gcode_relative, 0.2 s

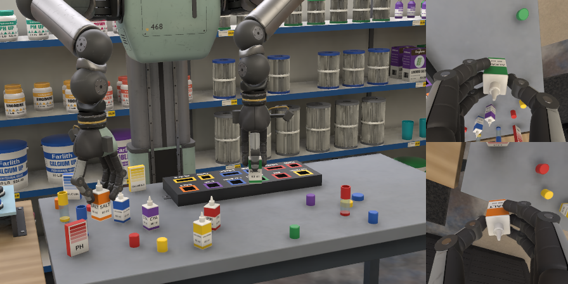R 631 -332 181, 1 1 -100, -45 90 0, 28, tips 0 -21 145, 23 18 146, 0 24 147, -23 19 146. L 544 70 177, 0 0 -100, 93 -37 1, 27, tips 0 21 145, 23 -18 146, 0 -24 147, -23 -16 145. Base. Camera 1877 -499 608, -91 32 -25, 33 94 -3

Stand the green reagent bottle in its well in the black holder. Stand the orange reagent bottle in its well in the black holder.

T1 G91 G1 X2.7 Y0.8 Z-1.3 A-0.1 B0.2 C0.0 S12.9
T1 M100 (thumb) 0.0 1.0 -0.2
T1 M100 (index) 0.0 1.1 -0.6
T1 M100 (middle) 0.0 -1.9 0.1
T2 G91 G1 X2.6 Y0.8 Z-1.4 A0.0 B0.2 C0.0 S11.9
T2 M100 (middle) 0.0 0.9 -1.0
T2 M100 (ring) 0.0 -0.4 1.0
M100 (base) -17.6 -3.8 0.0
